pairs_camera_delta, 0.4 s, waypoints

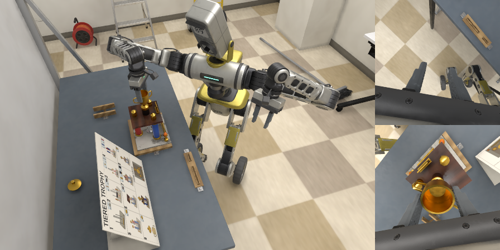R -204 -136 1286, 5 69 73, -23 71 -66, 57. L 286 -12 1109, -16 82 55, -75 -46 47, 42. Base. Camera 1106, -4 -68 -73

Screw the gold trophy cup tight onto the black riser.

R: position x=-2 y=+0 z=+0 rotation rx=+2.6 ry=+35.5 rz=+38.5 grip=-10 | L: position x=-1 y=+0 z=+0 | base forward=+0 left=+0 turn_left=+0.0
